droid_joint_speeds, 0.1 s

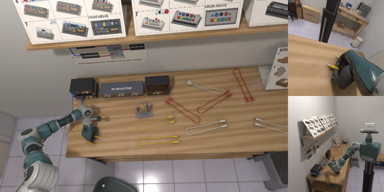R joints 58 13 124 89 -85 -95 157, 141 -425 1, -23 -1 -97, -5 100 0, 0, tips 18 35 105, 19 56 106, 6 43 71, -10 40 64, -21 39 57. Torso joints 855. Base. Camera -384 -316 1276, 24 -35 -91, -92 -37 -10

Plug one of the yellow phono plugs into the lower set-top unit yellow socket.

[0.20, -0.08, -0.32, 0.28, -0.33, -0.21, -0.17, 1.00, -0.005, -0.035, 0.027, -0.009, 0.033, 0.033, 0.000, 0.000, -0.011, 0.000, -0.001, -0.011, 0.000, 0.000, 0.000, 0.000, 0.000, 0.000, 0.00]
